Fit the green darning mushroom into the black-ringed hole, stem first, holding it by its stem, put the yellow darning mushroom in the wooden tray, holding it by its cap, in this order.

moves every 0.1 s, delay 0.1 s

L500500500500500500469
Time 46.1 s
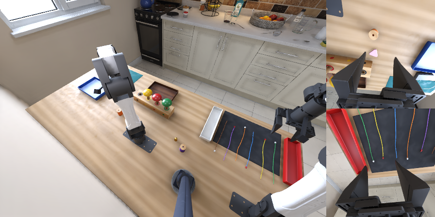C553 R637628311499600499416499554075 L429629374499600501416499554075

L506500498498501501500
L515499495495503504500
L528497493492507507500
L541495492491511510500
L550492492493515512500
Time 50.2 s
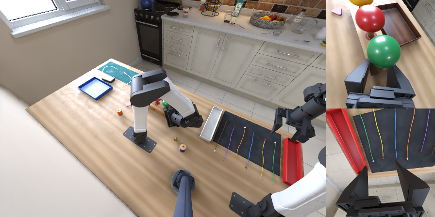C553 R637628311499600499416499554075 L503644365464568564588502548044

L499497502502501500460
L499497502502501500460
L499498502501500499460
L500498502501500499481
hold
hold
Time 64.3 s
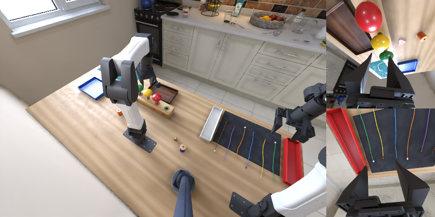C553 R637628311499600499416499554075 L476617386483596522410494457044

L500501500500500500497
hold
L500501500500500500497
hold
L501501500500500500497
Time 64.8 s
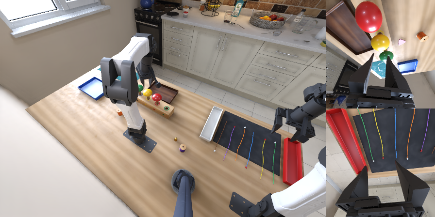C553 R637628311499600499416499554075 L476617386483596522410494457035

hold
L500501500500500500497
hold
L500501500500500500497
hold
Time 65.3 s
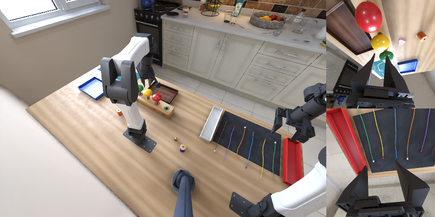C553 R637628311499600499416499554075 L476617386483596522410494457029

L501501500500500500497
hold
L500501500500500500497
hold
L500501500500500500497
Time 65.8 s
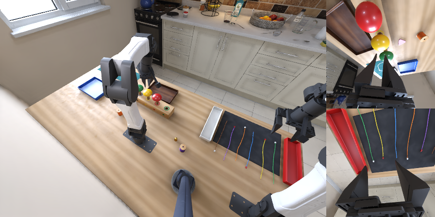C553 R637628311499600499416499554075 L476617386483596522410494457020

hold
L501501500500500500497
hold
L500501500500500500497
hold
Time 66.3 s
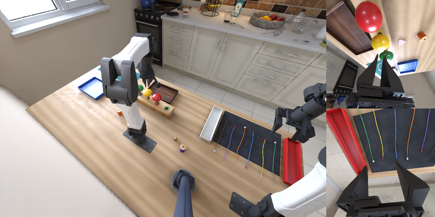C553 R637628311499600499416499554075 L476617386483596522410494457014

L500501500500500500497
hold
L501501500500500500540
L501501500500500500540
L500501500500500500540
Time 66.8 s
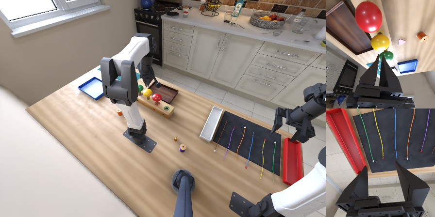C553 R637628311499600499416499554075 L476617386483596522410494457020

L500501500500500500532
hold
hold
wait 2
L503508498501493497500
L505516496501487493500
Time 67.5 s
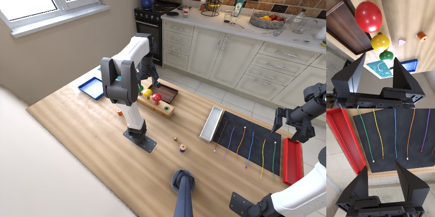C553 R637628311499600499416499554075 L476617386483596522410494457075

L506523494502483491500
L503524496502483492500
L500526499
L497527502500496498500
L496526503
